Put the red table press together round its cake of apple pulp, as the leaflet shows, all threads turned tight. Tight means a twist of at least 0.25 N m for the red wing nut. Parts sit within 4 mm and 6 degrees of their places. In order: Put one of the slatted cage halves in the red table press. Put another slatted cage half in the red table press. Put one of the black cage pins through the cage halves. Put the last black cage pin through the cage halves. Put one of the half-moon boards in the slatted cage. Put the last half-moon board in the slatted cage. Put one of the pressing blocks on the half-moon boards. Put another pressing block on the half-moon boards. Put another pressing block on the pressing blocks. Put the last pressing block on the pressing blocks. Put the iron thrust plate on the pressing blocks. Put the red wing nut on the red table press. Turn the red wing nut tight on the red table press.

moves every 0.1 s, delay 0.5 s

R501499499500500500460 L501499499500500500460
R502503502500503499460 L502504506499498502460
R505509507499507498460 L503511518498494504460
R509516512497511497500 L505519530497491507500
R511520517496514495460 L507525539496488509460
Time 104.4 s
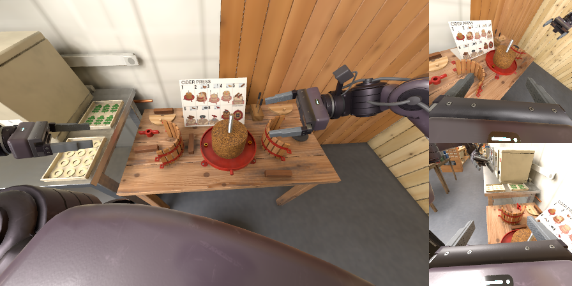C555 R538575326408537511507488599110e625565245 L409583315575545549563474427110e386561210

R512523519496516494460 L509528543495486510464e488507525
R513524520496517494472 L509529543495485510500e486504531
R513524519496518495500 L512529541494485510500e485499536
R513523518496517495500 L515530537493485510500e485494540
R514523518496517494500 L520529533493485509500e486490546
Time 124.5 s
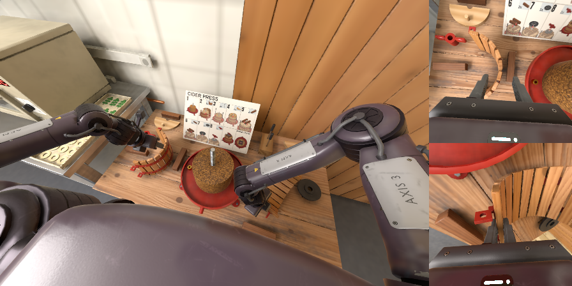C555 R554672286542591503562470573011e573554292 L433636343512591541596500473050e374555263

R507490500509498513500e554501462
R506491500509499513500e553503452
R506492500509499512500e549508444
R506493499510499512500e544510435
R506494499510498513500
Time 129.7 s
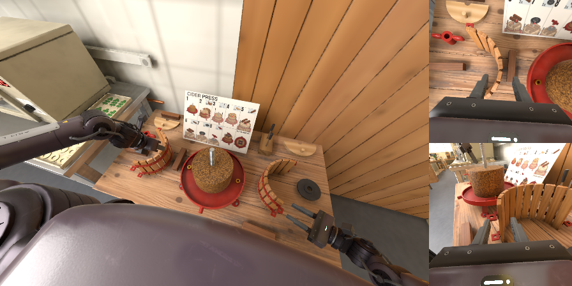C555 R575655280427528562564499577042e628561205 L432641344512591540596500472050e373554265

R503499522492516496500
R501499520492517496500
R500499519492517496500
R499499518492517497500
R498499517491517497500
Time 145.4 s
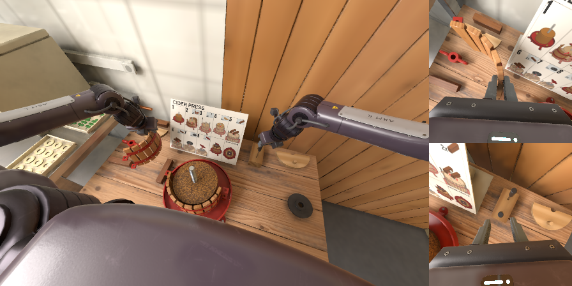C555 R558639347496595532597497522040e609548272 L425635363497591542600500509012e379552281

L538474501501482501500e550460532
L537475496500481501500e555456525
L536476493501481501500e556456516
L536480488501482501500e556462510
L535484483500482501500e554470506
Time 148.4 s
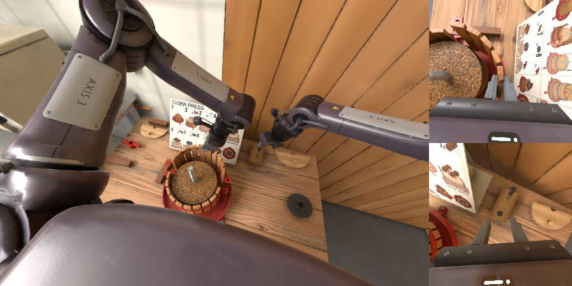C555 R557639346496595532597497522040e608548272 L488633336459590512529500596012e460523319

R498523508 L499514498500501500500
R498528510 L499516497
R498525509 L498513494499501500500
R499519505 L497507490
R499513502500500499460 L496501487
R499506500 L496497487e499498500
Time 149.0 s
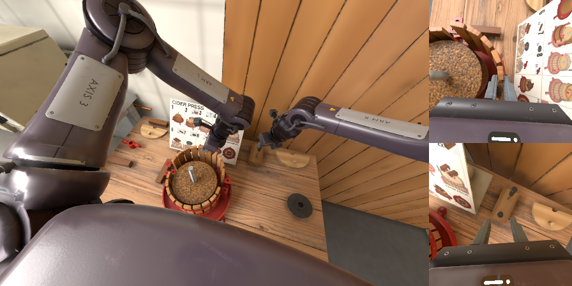C555 R557643347496595532597497522040e607549273 L488636337459590512529500596012e460524320

R499502500 L496497488e500496499
L497499490
L498501492499500500500
L499500495
L499500497500500500520
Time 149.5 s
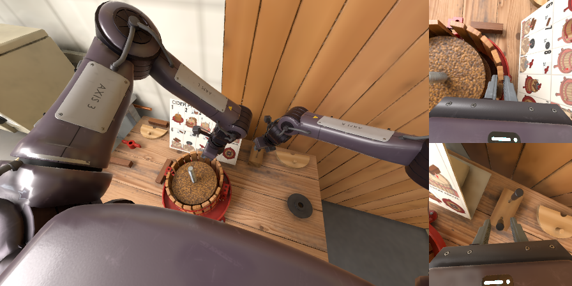C555 R556654351496595531597496522040e602556276 L487641332460591513530500595012e461528321

L499500498
hold
hold
hold
hold
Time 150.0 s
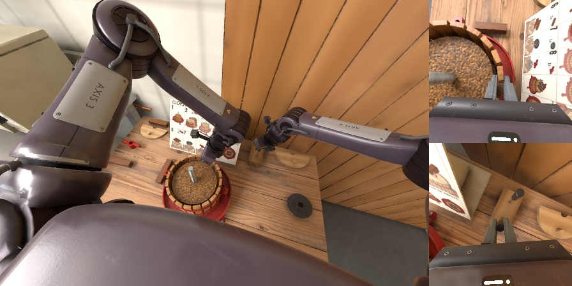C555 R556654351496595531597496522013e602556277 L486642329460591513530500595012e460527321

hold
hold
hold
hold
L498499500
hold
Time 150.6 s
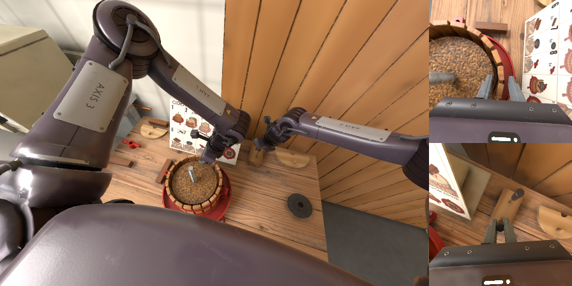C555 R556654351496595531597496522013e602556277 L486642329460591513530500595032e460527321

L499500499
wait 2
R499486499 L499486499
R499474499 L497474500500500500518
R498467498 L486472502500502500500
R497465497 L473477506500504501500
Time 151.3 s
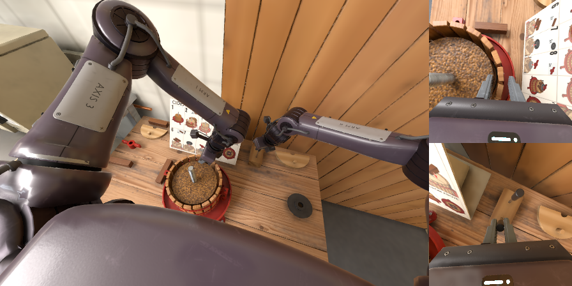C555 R556654351496595531597496522013e602556277 L485642329460591513530500595032e460527321

R491464496500498500500 L460487511501505501500e469486496
R484466494500495501500 L452496515501506501500e464491496
R472468490500489501500 L450504517500507502500e464497497
R461471484500485500500 L451509519501507502500
R456472481500483500500e488483508 L452513520501507501500e459514499
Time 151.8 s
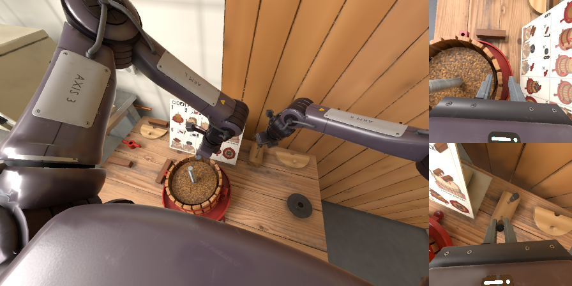C555 R556643351496595532597496522013e603552276 L481632330460591514532500595041e455522319

R456473480499482500500 L454516520501506501500e451527500
R458472477499482501500 L455517522501506502500e451535498
R461472474499482501500 L456518524502507502500e453536493
R466472470500482501500 L459517527502507502500e458534489
R470472466500482500500 L462517530502507502500e464534487
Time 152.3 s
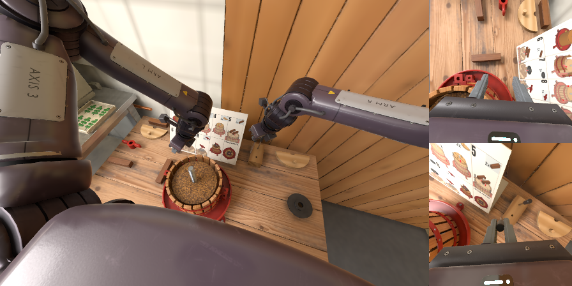C555 R542626345490595531592497540013e603543276 L456633339460589520544500590050e436517317

R475471462499482500500 L464517531501507501500e470531486
R480472459499481501500 L464517533501507501500e475527485
R485475456499482501500 L466516536502507501500e482527489
R488479453499482501500 L469516537502507501500e488525493
R490487450499482500500 L471516539502507501500e495522497
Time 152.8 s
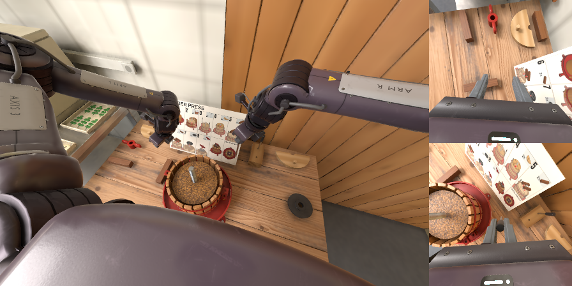C555 R521611331480595525573498569013e599534277 L432643353460588526554500584050e409534313

R493497451499483500500 L472516540502507501500
R496511463499487500500 L475516539502507501500
R497521478499492501500 L479514537502507500500
R499523490 L485511528502505500500
R500519497 L492506518502504500500
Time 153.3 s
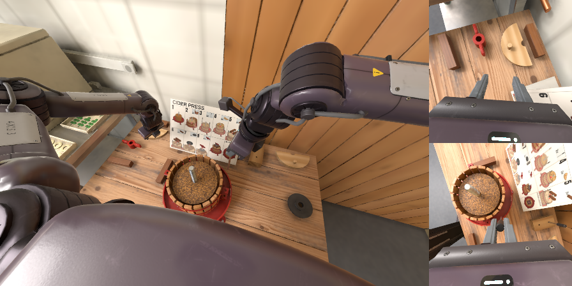C555 R512598308472595515545499589013e601527274 L412654373461587532564501577050e396550306

R501510498500500500500 L499501509
R501502498
hold
hold
L502499499
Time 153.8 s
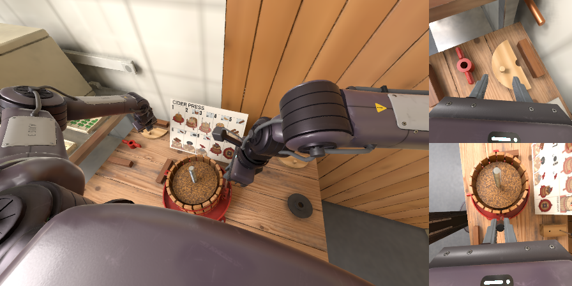C555 R509606294470595509529500596013e602530273 L398662391463585537572501570050e400556309

hold
R501500499 L502499499
R502500499 L503499499
hold
hold
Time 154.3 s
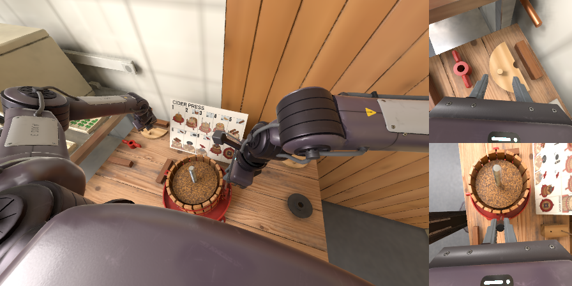C555 R509607294470595509529500596013e602532274 L398662392464585539573500569050e401557309

L501498498
hold
R500501499
R500504498500500499500
R500508498
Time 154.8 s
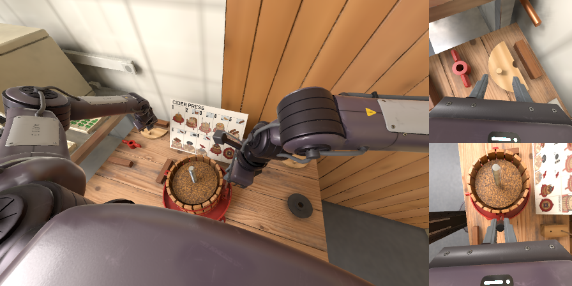C555 R510608295470595509529500596013e602532274 L399662392464585539573500569050e401557310

R500510499
R501511499
R501512498
R501514498
R500518498
R500522499
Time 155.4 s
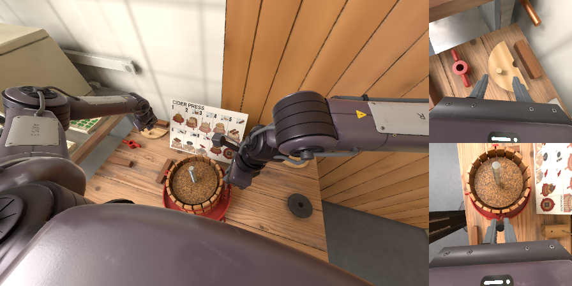C555 R509610294471595509529500596013e602533275 L399662392464585539573500568050e401557310

R501523499
R501523499
R500521499
R501519498e497508503
R500517498
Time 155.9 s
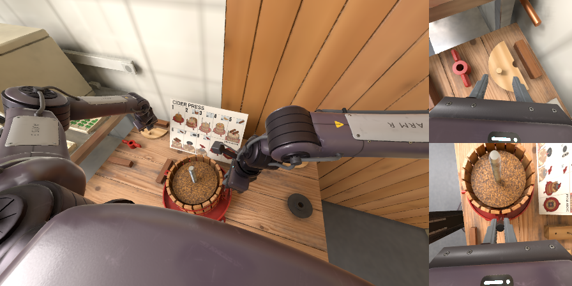C555 R509619294471595509529500596013e601538277 L399662392464585539573500568050e401557310

R500516499
R501515499
R501513499
R501511499
R500509498
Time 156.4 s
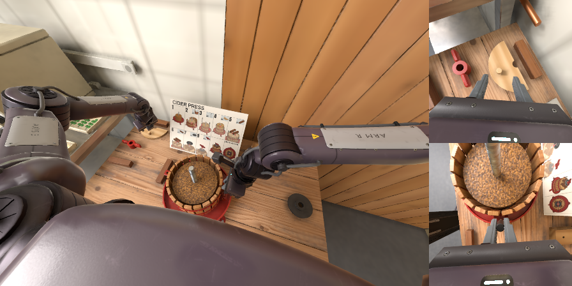C555 R509631294471595509529500596013e600544279 L399662392464585539573500568050e401557309

hold
R501500499500500500519
hold
hold
hold
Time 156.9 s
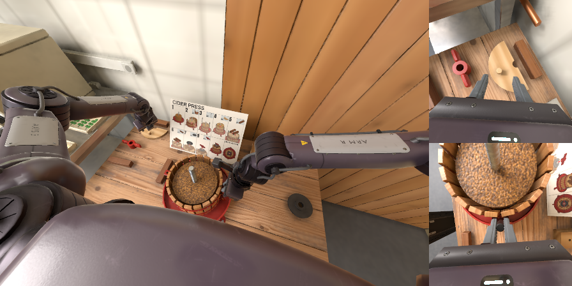C555 R509639294471595509529500596013e599549280 L399662392464585539573500568050e401557309

hold
hold
hold
hold
R500487499 L499508499
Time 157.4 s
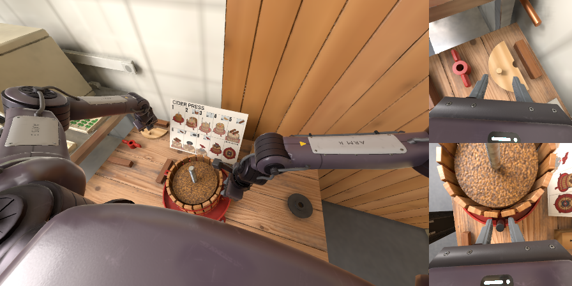C555 R509640294471595509529500596032e599550280 L399662392464585539573500568050e401557309

R502476500500501500508 L498516499e507515504
R507472508500504500500 L498516499
R514474517500507500500 L499511499500500500500
R523484527499512500500 L500505499
R531495535499516500500
R533502538500518500500
R533506538500518500500e508501493
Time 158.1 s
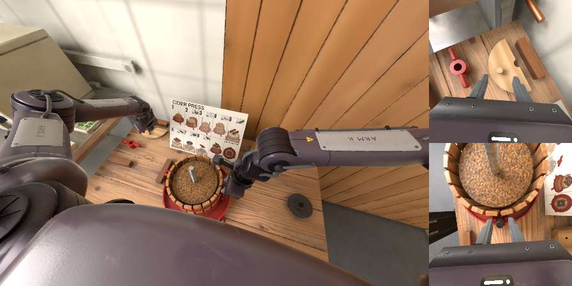C555 R510633295471595509530500595032e600546279 L398667392464585539573500569050e402559310

R533508538500518500500
R532507539500518500500
R533508538500517500500
R533508538500517500500 L501498499
R533508537500518500500
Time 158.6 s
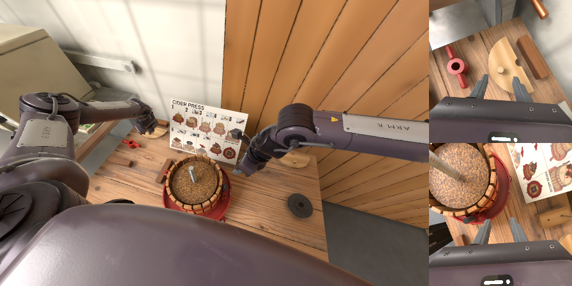C555 R524628313474595516555501584040e607543273 L398669392464585539573500569050e403561310

R533508537500518500500
R533507538500518500500
R533507538500517499500
R531507536500516499500
R529506532500516500500
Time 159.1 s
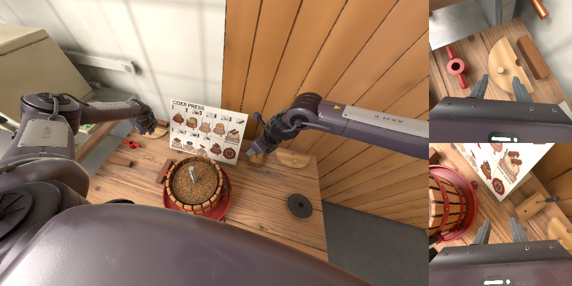C555 R542633335481596522579502561040e609546271 L398670392464585539573500569050e403561310

R521504523500512500500
R513502513501507500500
R507500505501503500500
hold
R500499499
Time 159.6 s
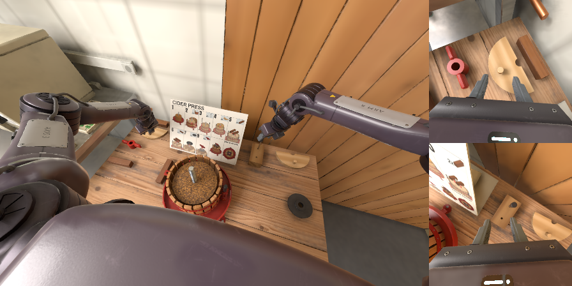C555 R559638357489596526595502532040e604550276 L397670392464585539573500569050e403561310

hold
hold
hold
hold
R500499497 L500498498
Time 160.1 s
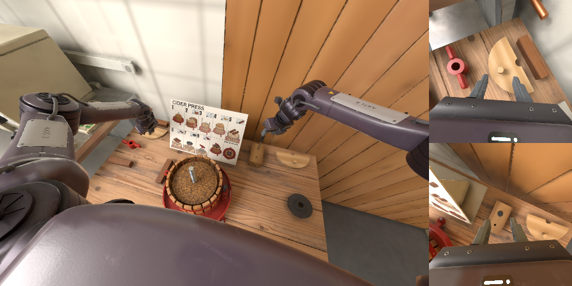C555 R564639362491596527597502523040e601551278 L397670392464585539573500569050e403561310

hold
R501499498
L500498499
hold
R500506501 L498505501
R499518505 L495516506
R498526507 L493523509
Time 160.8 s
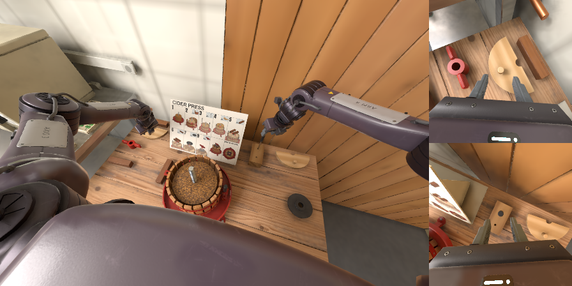C555 R564639362491596527597502523040e601551278 L397670392464585539573500569050e403561310

R498528507 L491524510
R499523505 L492520508
R500516502 L494513505
R500509500 L497506502
R500503499
hold
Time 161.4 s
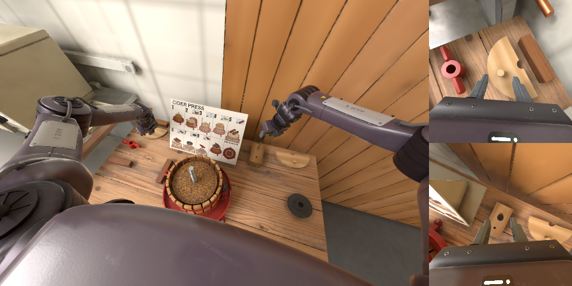C555 R564646365491596527597502523040e598555280 L395676395464585538573500569050e407566313

hold
R501500499500501500460 L500499498500500501460
L500499499500500501460
L500499499500500500460
hold
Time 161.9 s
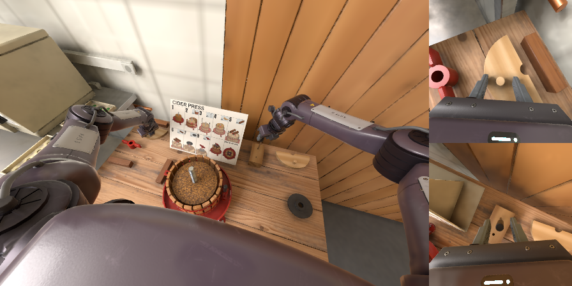C555 R563654367491596527597502523040e594560282 L392683398464585539573500569050e414574314

R500499498 L501498498500500500460
L501498498500500500467
L501498498
hold
hold
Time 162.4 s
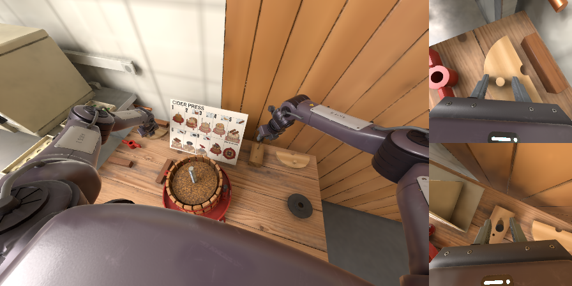C555 R563655367492596527598502522030e594560282 L392684398464585538573500569041e414574314

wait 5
L501497497
hold
L500497498
hold
hold
R501486499e497490504 L501485498
R501473499e500485503 L500473498500501500500
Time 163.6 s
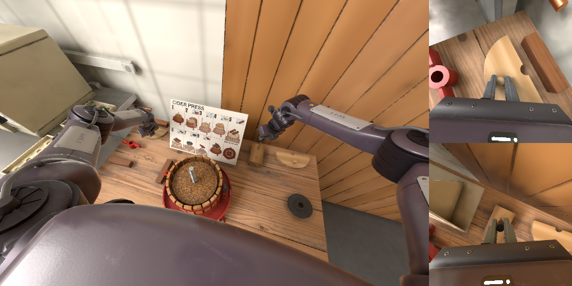C555 R563655367492596527598502522013e594560282 L392684398464585538573500569017e414574314

R501465499e501483501 L496466495500504500500
R500464497500499500500 L494466490500508500500
R494463493500497500500 L492469485501513500500
R486465487500495500500 L490473482501517500500e463483471
R475469478501492500500 L490475482500518500500e467489469
R466473470501489500500 L491476483500518500500
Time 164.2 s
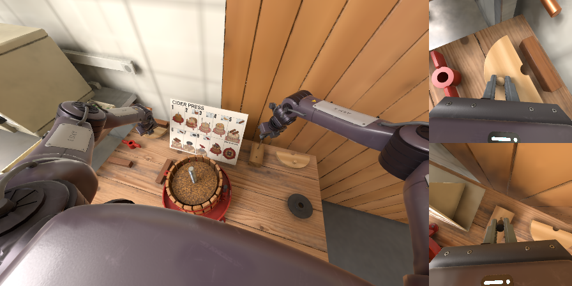C555 R563649367492596527598502522013e595556282 L392678398464585538573500568017e410569313

R463475467500488500500 L495477483500518500500
R463475467500488500500 L497477483500518500500
R463475467500488500500 L500477484501518500500
R462475467500487500500 L503476484501518500500
R461475467500487500500 L507476484500518500500
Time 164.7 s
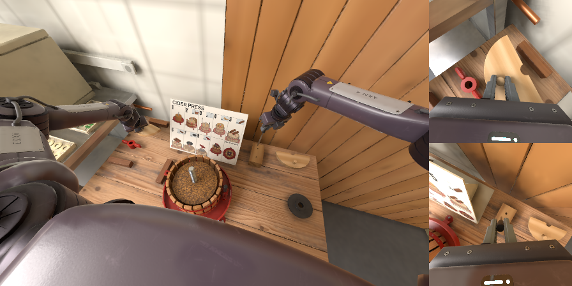C555 R557630362490596527595502530013e599546279 L387663391475585546588501547017e390557299

R462474467500488500500 L510477485500518500500
R463474467501487500500 L514477486500518500500
R463475467501487500500e487483504 L517476487500518500500
R462476466500488500500e483474503 L519477487500518500500
R461478466500488501500e481474503 L521477487500517500500
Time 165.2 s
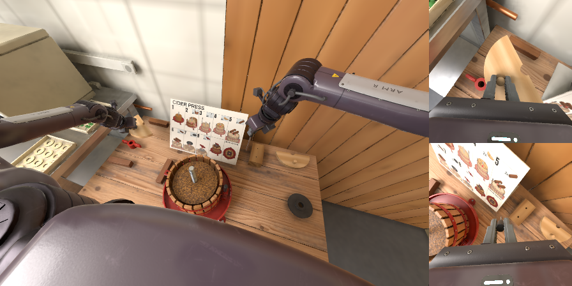C555 R536616344484596525586501551013e601539277 L386650382492585552599501514017e379554281

R461482466500487501500e481484506 L521478487500517500500
R464488467500487500500 L521479488500516500500
R473494475500491500500 L516484491500512499500
R483498484500494501500 L510490494500507499500
R493499492 L505495497500503500500
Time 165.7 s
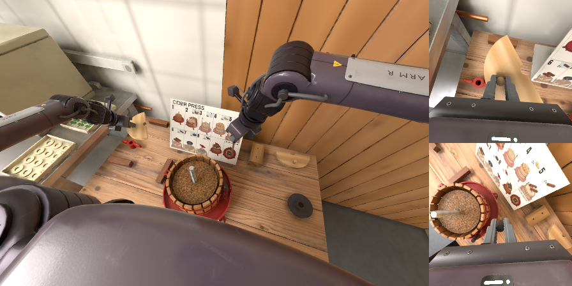C555 R515603327479595522571500570013e595529279 L394638375510585552598501479017e375554269

R499500496
hold
hold
hold
hold
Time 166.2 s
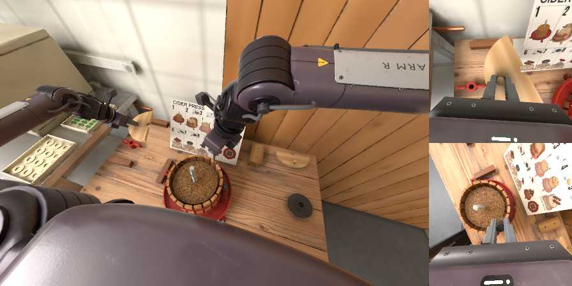C555 R498598312475595517556500583013e587524282 L403630370523585547590500456017e374554265

hold
R501499499 L500499498
hold
L501499499
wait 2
B500502504
B501508517
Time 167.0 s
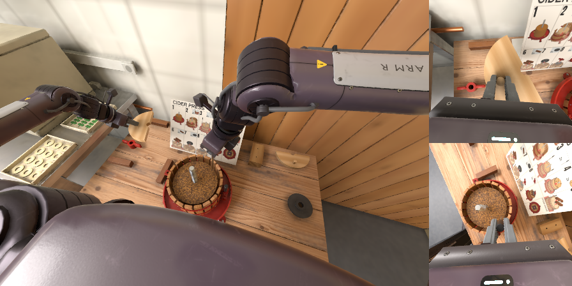C555 R497598312474595517556500583013e587524282 L403630370523585547589501455017e374554265

B502517535
R497499499501500499500 B502525550
B502530559
R496499499500500499500 B502531562
B502529559
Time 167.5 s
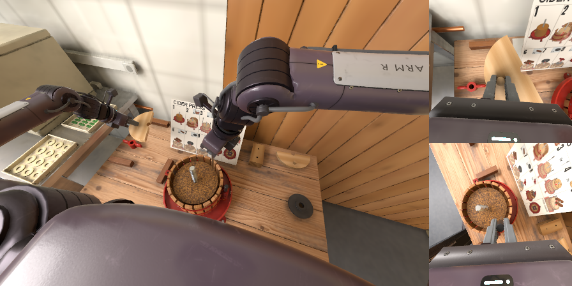C555 R497598312474595517556500583013e587524281 L403630371523585547589501455017e374554266

B501524549
B501517535
B500508517
hold
R504500499500500501500
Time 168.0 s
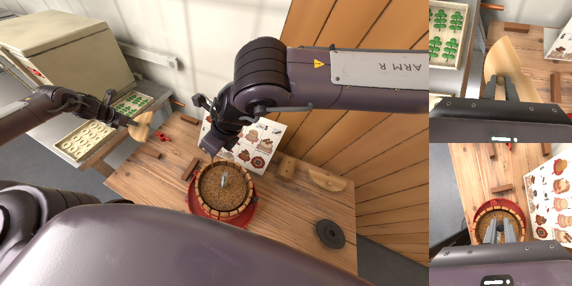C555 R497598311475595517556500583013e590524278 L403631370523585547589500455017e378554266

hold
hold
hold
hold
hold
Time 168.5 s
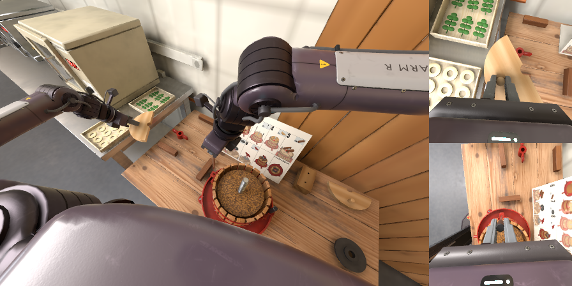C555 R498597312475595517556500583013e588524282 L404630370523585547589501455017e375554265

hold
L502497498
hold
R500508499
R500520498
